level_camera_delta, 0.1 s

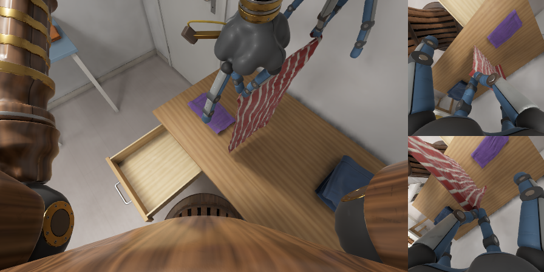R 336 317 501, -13 99 -11, 75 17 64, 0, tips 0 -1 177, 115 0 177, 11 6 182, -116 0 177. L 93 324 292, 7 100 6, -65 0 76, 0, tips 0 5 179, 116 0 177, -4 -7 183, -116 0 177. Base. Head 0 63. Camera 1592, 0 89 45, 100 0 0

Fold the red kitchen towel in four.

R499506498500500500500t500531474i501500500m489442448 L497498498498500502500t500463470i500500500m504558448r500500500 B500500500 E501500
